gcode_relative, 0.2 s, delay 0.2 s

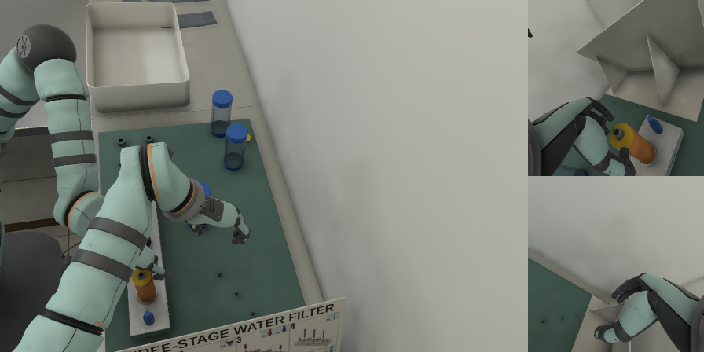R 545 -121 361, 0 1 -100, 95 -30 0, 50, tips 13 8 105, 17 71 106, 4 70 106. L 400 -92 159, -6 -13 -99, -93 38 0, 31, tips 12 -9 91, 13 -70 92, 5 -37 59. Base. Camera 459 -421 985, 25 52 -81, 96 -25 14

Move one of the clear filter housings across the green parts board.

T1 G91 G1 X0.0 Y0.0 Z0.0 A0.0 B0.0 C0.0 S50.1
T2 G91 G1 X-0.1 Y0.0 Z0.6 A0.0 B0.0 C0.0 S31.8
